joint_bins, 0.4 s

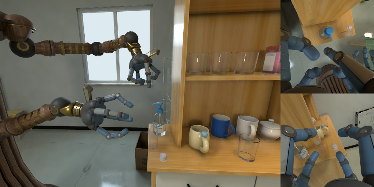R joints -99 27 93 117 153 29 -32, 768 -83 160, 99 -9 -12, -15 -50 -85, 79, tips 0 -49 179, 49 0 179, 0 49 179, -49 0 179. L joints 42 90 -87 90 88 -64 172, 851 141 251, 35 -33 -88, 47 -75 47, 15, tips 0 0 179, 34 0 132, 0 -34 132, -34 0 132. Torso joints 383. Camera 860 -563 372, -8 97 -23, 100 7 -2

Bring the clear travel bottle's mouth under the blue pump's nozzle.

116 103 132 120 144 116 123 103 128 128 128 128 128 128 128 128 128 128 128 128 112 73 189 128 72 77 120 20 128 128 128 128 128 128 128 128 128 128 128 128 128
